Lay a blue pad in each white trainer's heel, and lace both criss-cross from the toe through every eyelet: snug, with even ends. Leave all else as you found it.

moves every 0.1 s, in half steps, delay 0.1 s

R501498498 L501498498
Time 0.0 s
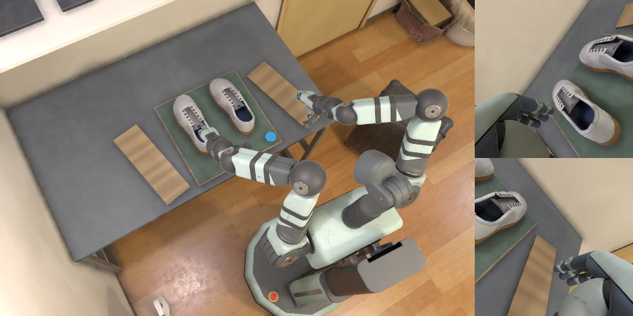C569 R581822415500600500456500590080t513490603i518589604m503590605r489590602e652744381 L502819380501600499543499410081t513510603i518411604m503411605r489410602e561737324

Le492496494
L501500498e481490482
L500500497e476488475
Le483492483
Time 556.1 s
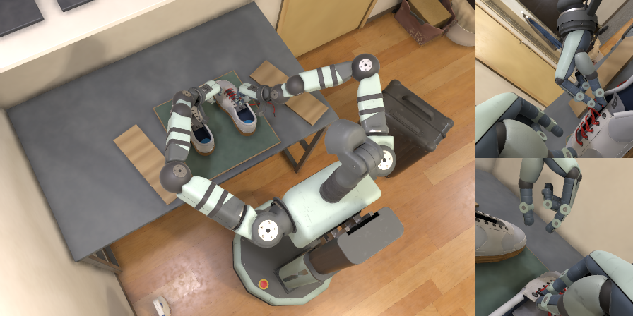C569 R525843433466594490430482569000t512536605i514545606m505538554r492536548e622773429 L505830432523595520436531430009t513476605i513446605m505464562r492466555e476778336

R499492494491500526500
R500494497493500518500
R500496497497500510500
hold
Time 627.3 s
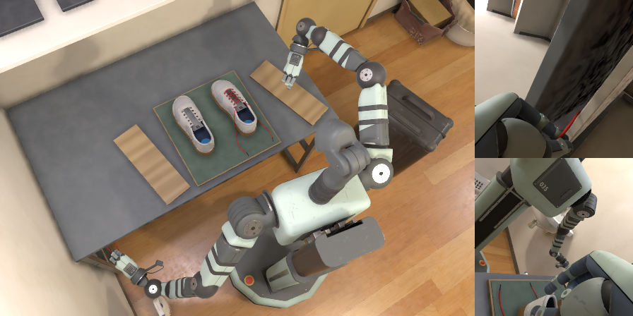C569 R571822441491596475468474409009t513524605i513554605m505537563r492534556e624768418 L412895300432550554540587469000t513466605i514458605m505463558r492466552e498848268

Li501507497r500499498
hold
hold
hold
hold
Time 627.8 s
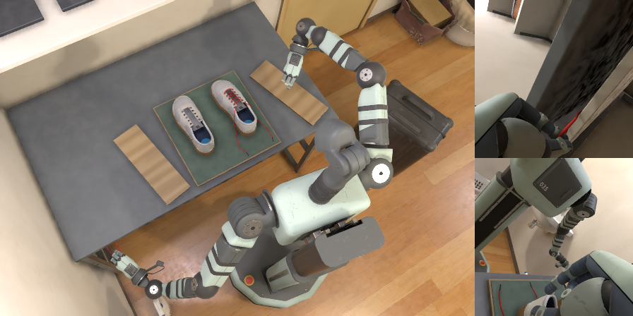C569 R570822441491596475468474409009t513524605i513554605m505537563r492534556e624768418 L412895300432550554540587469000t513466605i514458605m505463556r492465550e498848267

hold
R503498500500504500500 L505484497499502502500
R503498500500508500500 L512468492498502499500
R503498500500510500500 L519450487497504497500
R506500499500510500500 L521436484497506497500
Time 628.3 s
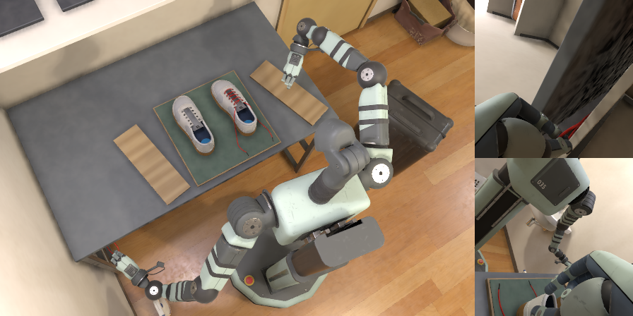C569 R570822441490596475464474410009t513524605i513554605m505537563r492534556e625767418 L414891299433551554540586468000t513466605i514458605m505463556r492465550e498844264

R504500501500512500500 L521430487498508499500i501507498
R503500503501516498500 L518426491500508497500
R503498503501518498500 L513422500498510499500
R504498501500520500500 L508418506500512500500e484420476
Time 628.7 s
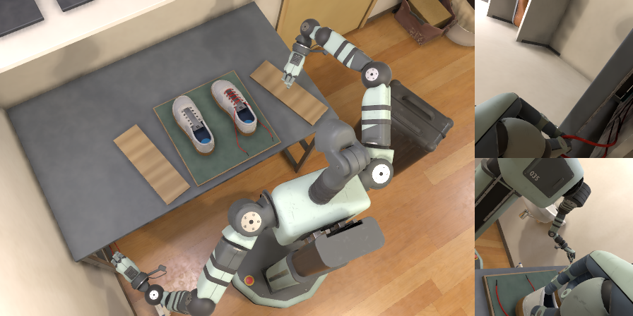C569 R571822442489597477456474414009t513524605i513554605m505537563r492534556e628767418 L418877297437553557540585465000t513465605i514458605m505463556r492465550e495827253

R504498501500522500500 L505416509502514501500
R506500502501522498500 L504416514502516501500
R506500502501522498500 L501420527502516501500e487432494
R503498503500522500500 L498424543502518501500e487444500
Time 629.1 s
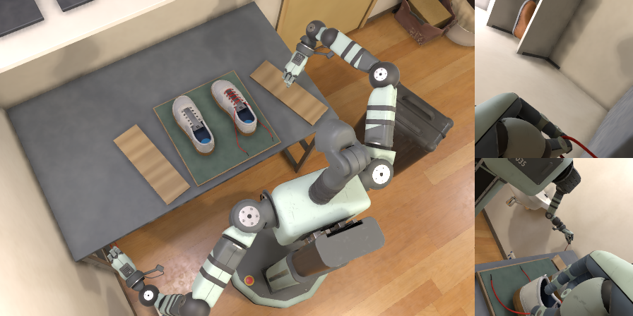C569 R571822442486597479443475422009t513524605i513554605m505537563r492534556e633766417 L419860299443553563536585461000t513465605i514458605m505463556r492465550e491810249

R503498503500522500500 L495438563502520501500e477454509
R504500501501520498500 L489458579503520503500
R504500501501520498500 L484474591504518501500
R503500503500522500500 L483484595504518501500
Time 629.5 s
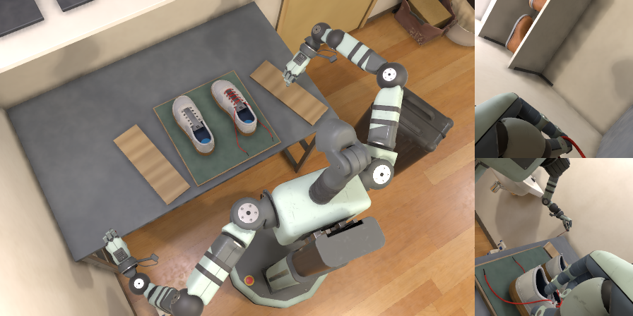C569 R571822443484597482431476432009t513524605i513554605m505537563r492534556e639765417 L417849314452551571529586457000t513465605i514458605m505463556r492465550e486800251

R503498503500522500500 L485486597503518503500
R504498501500522500500 L484484598505518504500
R504498501501522498500 L485486597503518503500
R504500501501522498500 L484484598503518503500
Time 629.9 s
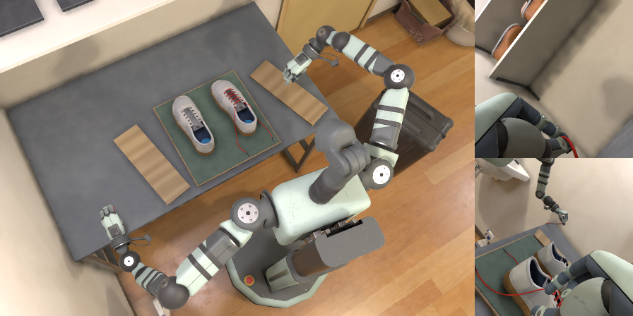C569 R571822444482597484421476443009t513524605i513554605m505537563r492534556e645766415 L414846335461549578522587456000t513465605i514458605m505463556r492465550e476801259

R504498501500522500500e524510496 L487480598503518503500
R504498501500522500500 L492472597504518501500
R506500502501522498500 L504462589502516501500
R504498501501520498500 L515446580502516501500
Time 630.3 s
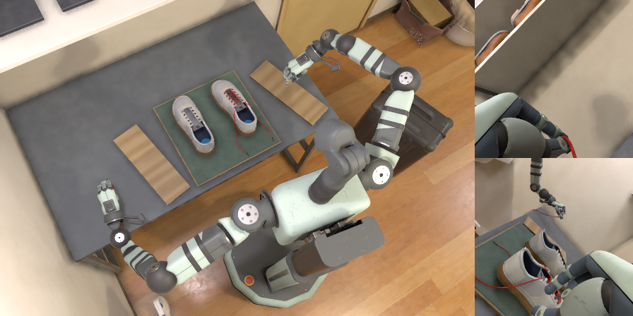C569 R572822445481597487413477457009t513524605i513554605m505537563r492534556e651767414 L412841355471547584516588456000t513465605i514458605m505463556r492465550e468803270

R504498501500520500500 L529430563502514501500
R504498501500522500500 L540420546500512500500
R504500501501522498500 L547412531497510500500
R504498501501522498500 L550410521497508500500
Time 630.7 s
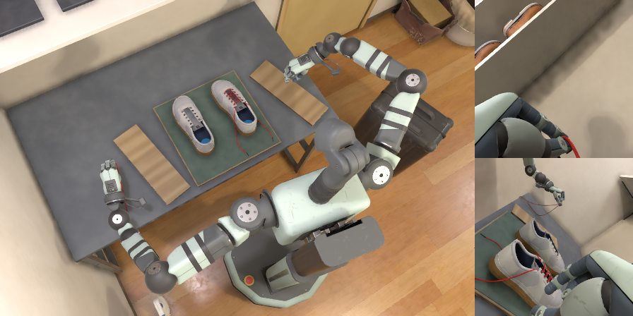C569 R572821445480597491407478471009t513524605i513554605m505537563r492534556e655767412 L418827368479547586511588455000t513465605i514458605m505463556r492465550e468799269

R503498503500522500500 L553410515500508500500
R503500503500522500500 L553410515500508500500
R503500503501522498500 L553410515497508500500
R504500501501522498500 L553412515497506500500
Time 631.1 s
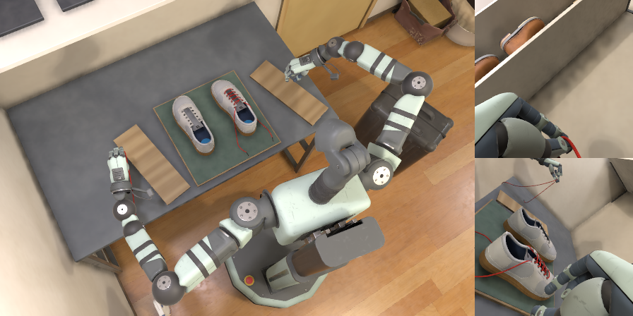C569 R572822446479598494403479485009t513524605i513554605m505537563r492534556e659767410 L429809371484548586509588453000t513465605i514458605m505463556r492465550e474794262

R503498500501522498500 L554410513500506500500
R503498500500522500500 L552410512500506500500
R502498501500520500500 L551412511500506500500
R503500503501520498500 L551414511501506498500
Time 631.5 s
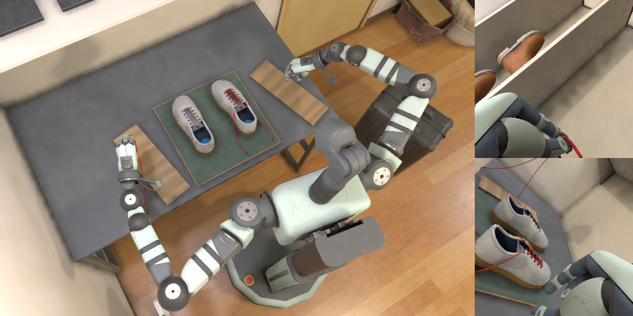C569 R572821447479598498402479501009t513524605i513554605m505537563r492534556e662767409 L440791374487549586507587451000t513465605i514458605m505463556r492465550e478790258

R503500503501522498500 L552414509503506500500
R503500503500522500500 L552416506
R502498501500522500500 L550416505504502501500
R503498503501522498500e508502496 L551416504504502501500
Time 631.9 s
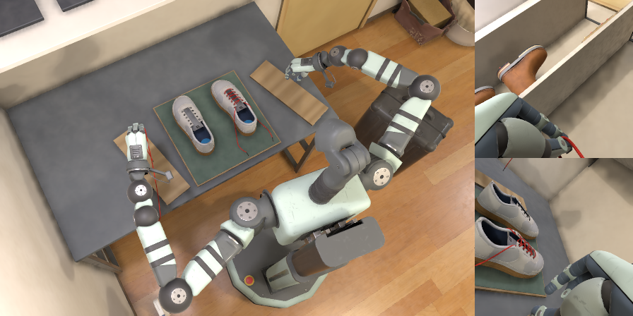C569 R572822448480598501403480516009t513524605i513554605m505537563r492534556e664767407 L450774375490548587506588452000t513465605i514458605m505463556r492465550e479788257

R503498500501522498500 L551418504506502502500e498482506
R504500501501522498500 L550420502507500501500
R502498501501520498500 L551420501507500501500
R502498501501520498500 L550422500507502501500
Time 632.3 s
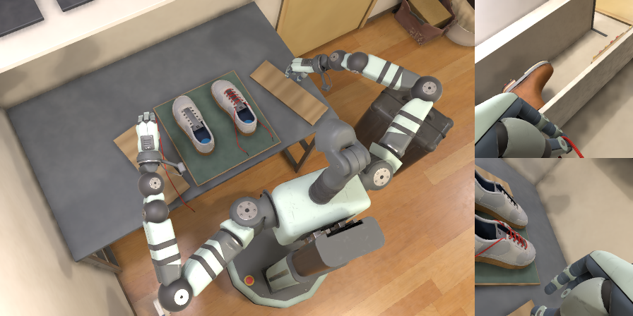C569 R573822448482598505407481531009t513524605i513554605m505537563r492534556e666767406 L461757376491545589505589456000t513465605i514458605m505463556r492465550e479785258

R502498501500516500500 L538442498
R503500500500512500500 L523460498503500500500e474512522
R503500500500508500500 L517470498e441554550
R500498500500506500500 L518472500503500503500e436554564
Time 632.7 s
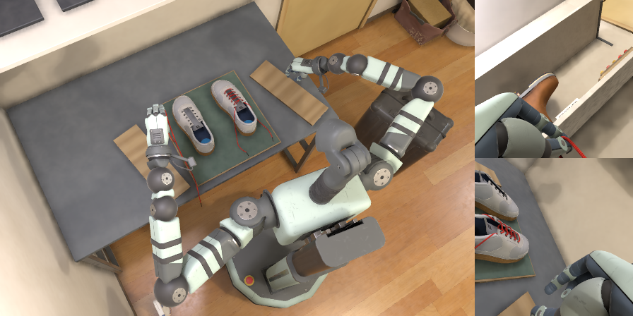C569 R573822449483598507411482541009t513524605i513554605m505537563r492534556e665766406 L467746376491542590505591458000t513465605i514458605m505463556r492465550e476784261

R500498500500506500500 L520474501e452530559
R501498498500508500500 L518472500502500501500e461514556
R504498498501512498500 L531452497504500501500
R503498500501516498500 L545434499504500501500
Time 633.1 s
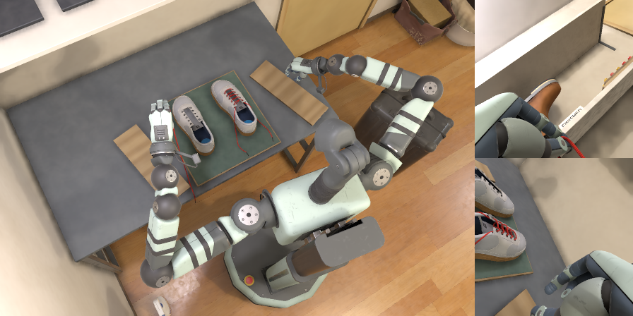C569 R573821449483598507413482545009t513524605i513554605m505537563r492534556e665766406 L471740376491541591504591459000t513465605i514458605m505463556r492465550e465792273

R503500503501518498500 L551422501506498499500
R502500504500518500500 L551422501504498501500e478434599
R504500501500516500500 L552420499506500502500e498424568
R503498497500512500500 L551422495506500502500e511422543
